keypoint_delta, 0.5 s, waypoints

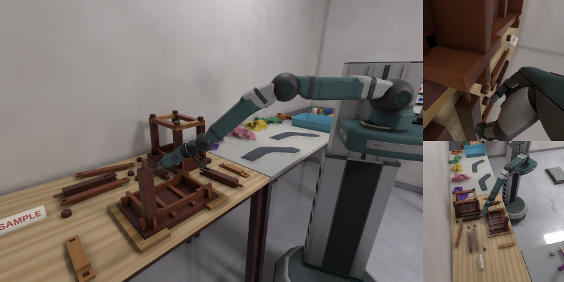R -214 409 822, -51 59 63, -77 0 -63, 27, tips 15 18 124, 15 75 125, 6 44 74. Base. Camera 1267, 0 33 94, 100 0 0

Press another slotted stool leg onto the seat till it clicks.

R500508500500501500500501500t500500500m500500500 B500500500
